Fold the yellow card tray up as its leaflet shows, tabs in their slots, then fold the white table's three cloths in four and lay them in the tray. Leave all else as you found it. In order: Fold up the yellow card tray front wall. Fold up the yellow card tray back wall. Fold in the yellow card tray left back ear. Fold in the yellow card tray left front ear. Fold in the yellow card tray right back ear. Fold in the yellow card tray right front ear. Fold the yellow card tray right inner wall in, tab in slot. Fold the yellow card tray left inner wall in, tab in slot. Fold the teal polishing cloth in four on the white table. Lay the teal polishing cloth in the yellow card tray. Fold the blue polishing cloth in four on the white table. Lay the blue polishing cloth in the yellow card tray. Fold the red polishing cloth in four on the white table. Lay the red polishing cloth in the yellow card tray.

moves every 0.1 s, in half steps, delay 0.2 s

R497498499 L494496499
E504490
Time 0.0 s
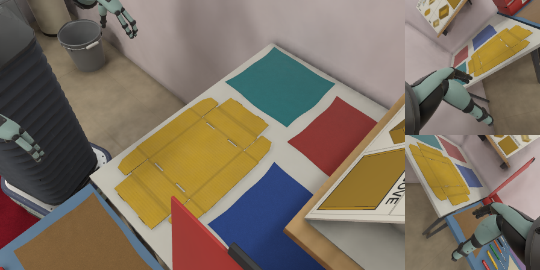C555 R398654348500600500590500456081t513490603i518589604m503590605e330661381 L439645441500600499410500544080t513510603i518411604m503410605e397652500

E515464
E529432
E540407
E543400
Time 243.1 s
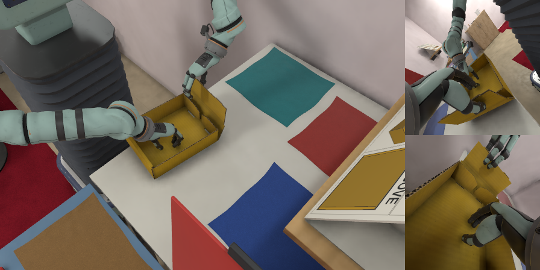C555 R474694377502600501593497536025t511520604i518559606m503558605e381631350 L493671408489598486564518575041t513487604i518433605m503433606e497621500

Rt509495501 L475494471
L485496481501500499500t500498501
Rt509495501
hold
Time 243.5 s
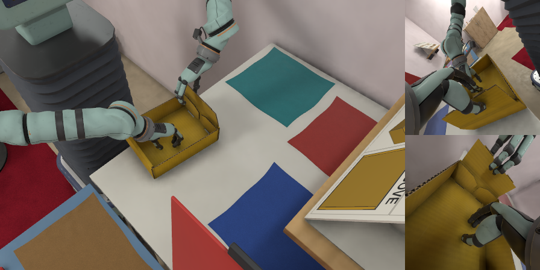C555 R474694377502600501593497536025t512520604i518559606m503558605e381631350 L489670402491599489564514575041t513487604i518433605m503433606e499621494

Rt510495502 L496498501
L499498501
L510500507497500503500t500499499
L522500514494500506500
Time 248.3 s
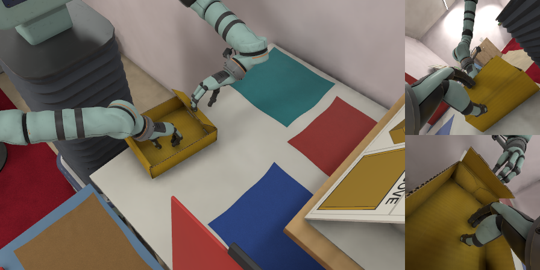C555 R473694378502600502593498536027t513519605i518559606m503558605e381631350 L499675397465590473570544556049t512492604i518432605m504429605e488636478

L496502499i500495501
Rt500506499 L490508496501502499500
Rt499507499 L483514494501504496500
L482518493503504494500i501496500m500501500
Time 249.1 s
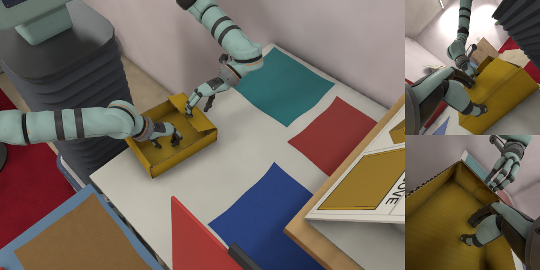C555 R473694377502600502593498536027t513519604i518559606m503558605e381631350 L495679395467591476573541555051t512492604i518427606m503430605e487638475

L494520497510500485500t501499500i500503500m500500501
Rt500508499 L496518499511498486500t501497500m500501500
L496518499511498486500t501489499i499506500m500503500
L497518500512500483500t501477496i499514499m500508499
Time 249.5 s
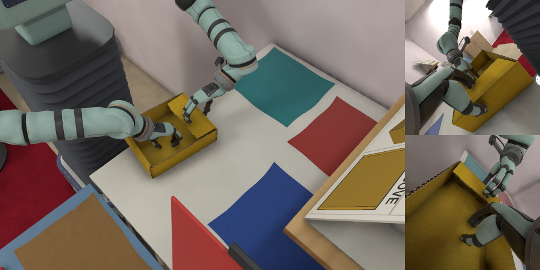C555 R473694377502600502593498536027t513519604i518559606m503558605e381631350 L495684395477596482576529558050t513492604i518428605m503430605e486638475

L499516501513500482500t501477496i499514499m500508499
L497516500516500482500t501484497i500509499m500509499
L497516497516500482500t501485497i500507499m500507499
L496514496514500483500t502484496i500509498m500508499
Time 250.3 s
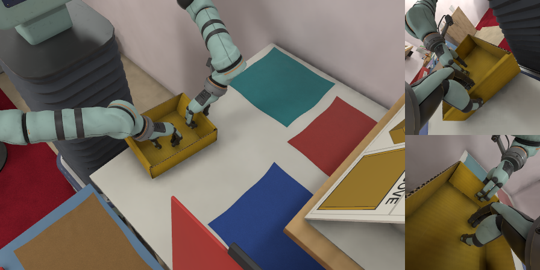C555 R473694378502600502593498536027t512519605i518559606m503558605e381631350 L496690396504600502579496561021t513477603i517445603m503443603e488636474

Rt500509498 Lt502480494i500507499m500505500
Lt501486496i500503500m500503500
Lt501490498i500499501m500501500
Lt500494499m501500500
L496504499t500498500m500501500
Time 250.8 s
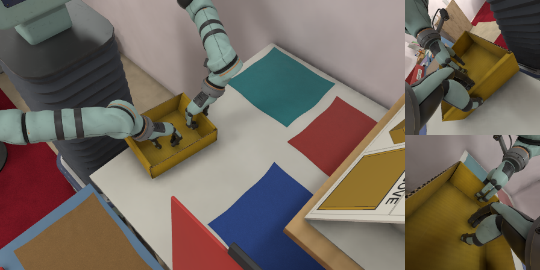C555 R473694378502600501593498536026t512520605i518559606m503558605e381631350 L496690396508600506579490561019t513477604i518446604m503444604e488635472

Rt500509498 L496500499501500499500t500500499i500501499m499500500
Rt500509498 L496500499t500500499i500500499m500499500
L493502498501498499500t500500499i500499499m500498500
L494504500t500501500i500498500m500497500
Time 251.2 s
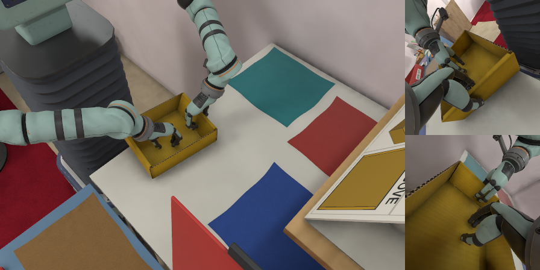C555 R473694377502600502593498536026t513520605i518559606m503558605e381631350 L496691395509599506579489560023t513480604i518445604m503444604e488635472

L497506500i500498500m500497500
L497506500501500499500
Lt501498500
Lt501497500
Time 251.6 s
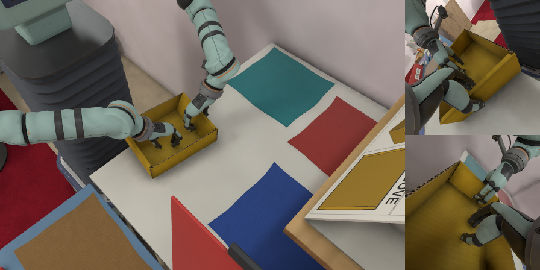C555 R473694377502600502593498536025t513520604i518559606m503558605e381631350 L495692395509599507578488561029t513483604i518442604m503440604e488636472

hold
L500500500t500499500i500496501m500501501
R499506501 L501502499501500499500t500500501m500503501
R499498501e507510513 L503506497503500497500t500492499i500502500m500501500
R499490501t500506499e504512513 L504506499t502476493i500514497m500506498
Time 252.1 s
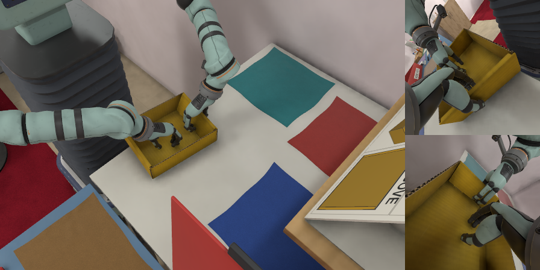C555 R473694377502600502593498536025t513521604i518559606m503558605e381631350 L495692395510599507578488561031t513483604i518439604m503439605e488636472

R497486503t500499501e507506510 L503502503t504463484i499523493m501511496
R496488501t500494501e510502507 L500498506t504465483i499522492m501513495
Rt500493501e511500509 L500498506t504467484i499523491m501515494
L501498504i500524490m500515494
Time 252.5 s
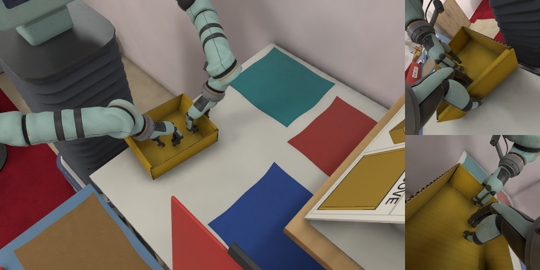C555 R474693377503600502593497536019t513527604i518559605m503558605e380633350 L497693395511599508578486561020t513475603i517443604m504441605e488636471

R496498501 L501498504t504474487i500522491m500514495
Lt504477488i502521491m500509498
L497498503t504475487i503521491
Lt504473485i502522490m500509497
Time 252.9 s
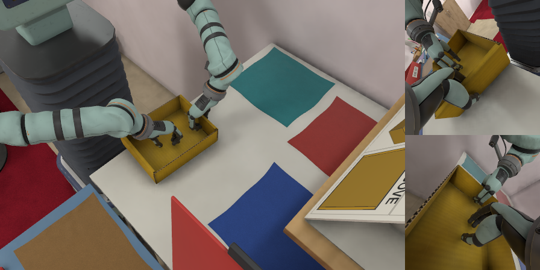C555 R474692378503600502593497536025t513521604i518559605m503558605e380633350 L498693396511599508578486561003t513466601i514450603m503450602e488635472

Lt503472485i501523489m500510496
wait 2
Lt503471483i500523488m501510495
hold
R494496503
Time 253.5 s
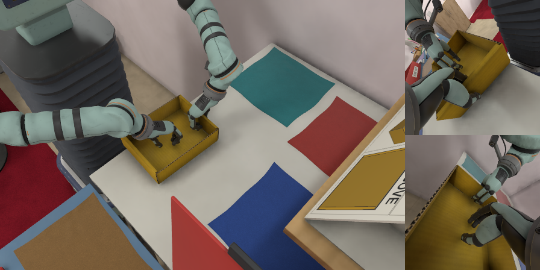C555 R473692378503600502593497536025t513521604i518559605m503558605e380633350 L498693396511599508578486561003t514467602i517451604m503451604e488636472

R496486513501496499500
R495476524501490496500
R495472530501488496500
R495472530501488496500
R495472530503488494500 Lt502471483m500511494
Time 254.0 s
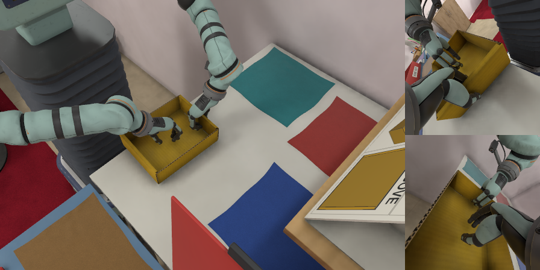C555 R473690380504600503592495539025t513521604i518559605m503558605e380633350 L498693396511599508578486561003t514467602i517451604m504451604e488636472

R497472528504488496500
R502474528503486497500
R505476531501484496500
R508478531501486496500
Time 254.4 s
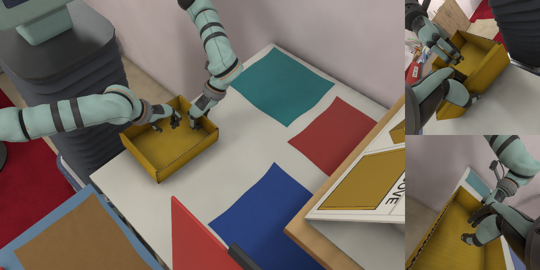C555 R474684387507600505588491547025t513521604i518559605m503558605e380631349 L498693396511599508578486561003t514467602i517451604m504451604e488636472

R509478533504486496500 Lt501472484
R508478531504484496500
R508478528501486496500
R510486524501490499500
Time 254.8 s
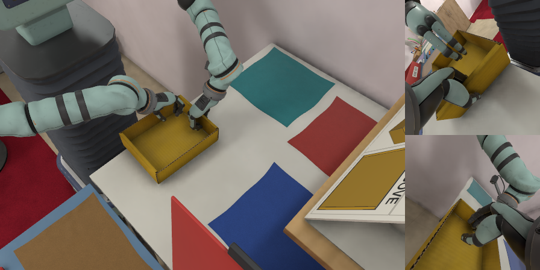C555 R476680394509599508581488557025t513521604i518559605m503558605e384630350 L498693396511599508578486561003t514467602i517451604m503451604e488636472

R510496521501494499500
R510498519501494499500
R510498519500494500500
R510498519 Lm501512493
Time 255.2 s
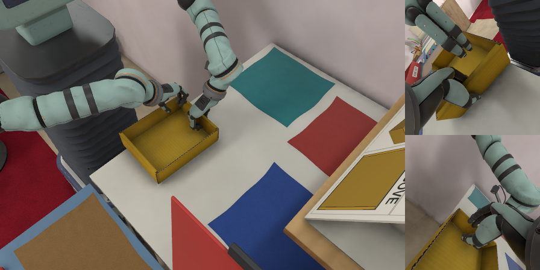C555 R479677399510599510576486563025t513521604i518559606m503558605e389629353 L498693396511599508578486561003t513467602i517451604m503451604e488636472

R508500517500496500500
R504504510
R497506503
R494508500
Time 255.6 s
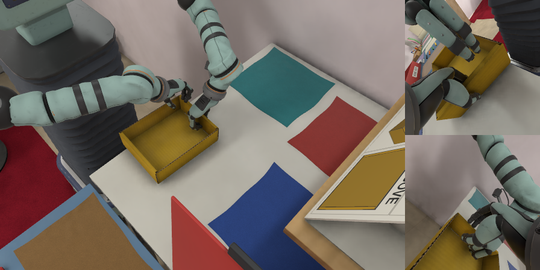C555 R482677403509599510574486566025t513521604i518559605m503558605e393628356 L498693396511599508578486561003t513467602i517451604m505451603e488636472

R494508500
R496504501
R496500501
hold
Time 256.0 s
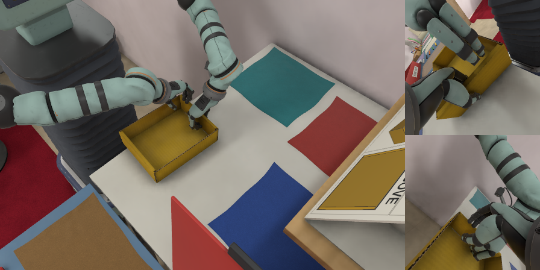C555 R482679403509599510573486567025t513521604i518559605m503558605e393629357 L498693396511599508578486561003t513467602i517451604m505451603e488636472

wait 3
R493496501 Lt500472485m499513493
hold
R493496501
hold
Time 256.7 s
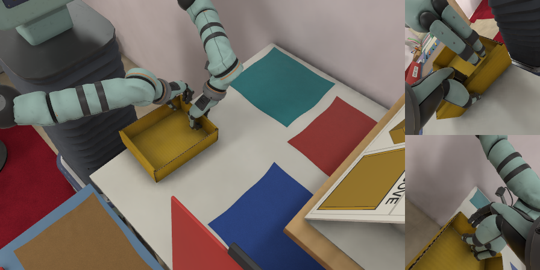C555 R482680403509599510573486566025t513521604i518559605m503558605e393629357 L498693396511599508578486561003t513467603i517451604m505451603e488636472

hold
R496502501 Lt501471484i499521489
R496506501 Lt500476488i500516493m499511494
R494506500 Lt499479490i500514494m499509494
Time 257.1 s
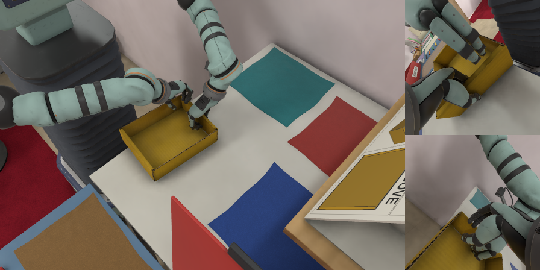C555 R482680403509599510573486566025t513521604i518559605m503558605e392629357 L498693396511599508578486561003t512468603i517452604m505451603e488636472

R494506500 Lt499482492i498512495m500509495
R496506501 Lt499483493i496509496m501508495
R496506501 Lt500485494i497508497
R496506501 Lm500508496
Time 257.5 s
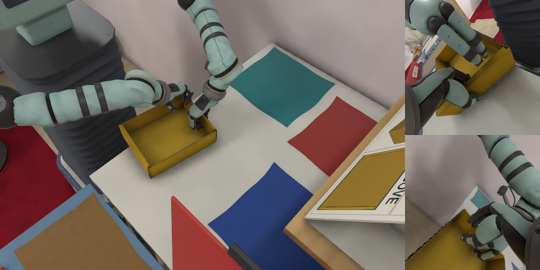C555 R482681403509599510573486566025t513521604i518559605m503558605e392630357 L498693396511599508578486561004t511468603i520453604m503451603e488636472

R494504500 Lt501486495m500507496
R494504500t500499500m500501501 Lt501487495
R496504501
R496502501 Lt501485495i499509496m500508496
